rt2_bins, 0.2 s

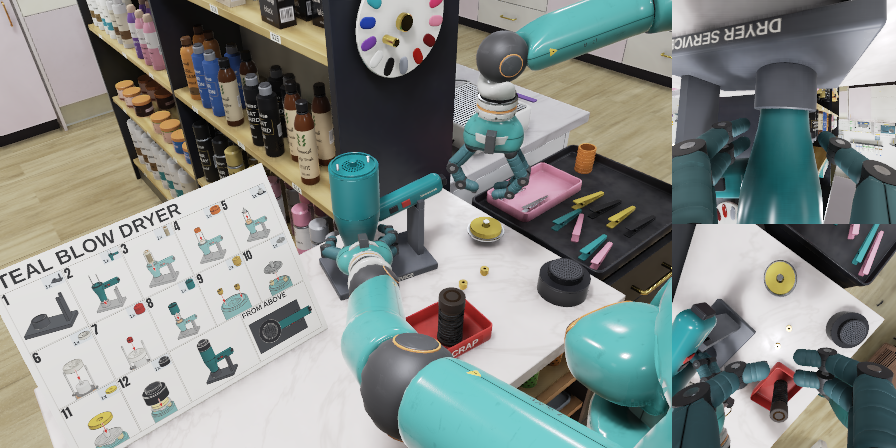R 367 -395 179, 1 0 -100, -99 -12 -1, 22, tips 0 -23 130, 12 17 131, -12 17 131. L 571 -312 85, 50 -80 -34, 85 53 1, 74, tips 0 46 145, 12 -45 147, -12 -45 147. Base. Camera 197 410 735, 40 -69 -60, -89 -45 -8

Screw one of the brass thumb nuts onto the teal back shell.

0 122 126 107 128 128 112 217 128 128 128 128 128 128 128 128 128 128 128 128 128 128 128 104 128 128 128 128 128 128 128 128 128 128 128 128
